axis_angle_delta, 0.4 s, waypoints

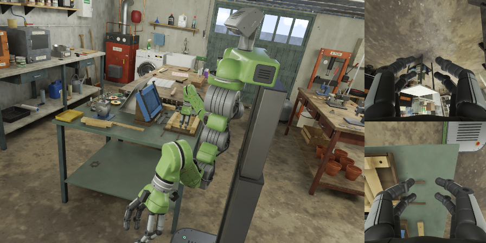R 314 -451 134, 0 -1 -100, 0 100 -1, 42, tips 18 -29 147, 18 29 147, -18 29 147, -18 -29 146. L 246 624 254, 27 33 -91, -76 65 1, 40, tips 19 28 146, 18 -28 146, -18 -28 146, -18 28 146. Base. Camera 90 1118 833, 14 -91 -39, -97 -21 14

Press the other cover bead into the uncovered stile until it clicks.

right position: -0.7 -0.6 -0.1; rotation: 0.68 -0.73 -0.03 0.7; gripper: 4.2; thumb: 0.0 0.0 0.1; index: 0.0 0.0 0.0; middle: 0.0 0.0 0.0; ring: 0.0 0.0 0.0
left position: -0.8 -0.7 0.6; rotation: 0.67 -0.74 -0.01 0.7; gripper: 4.0; index: 0.0 0.1 0.1; middle: 0.0 0.1 0.1; ring: 0.0 0.0 0.0
base: 3.6 -0.5 0.0
